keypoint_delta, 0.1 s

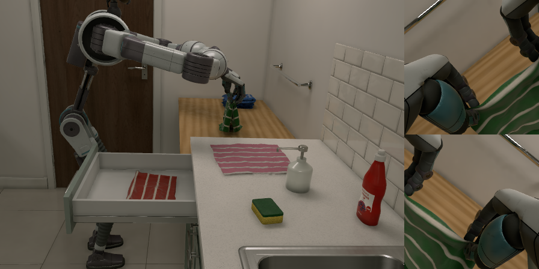R 200 511 2039, 3 100 0, 98 -3 18, 1, tips 22 49 151, 30 69 153, 6 71 153. L 194 510 2205, 4 100 -1, -99 4 12, 1, tips 22 -49 152, 30 -69 154, 6 -72 154. Base. Camera 1503, 2 33 94, 100 -5 0

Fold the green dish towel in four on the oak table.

R497480500507500501498500500t500505498i500496499m500499499 L496480500507500500498500501t500494498i499504498m499502499 B500500500
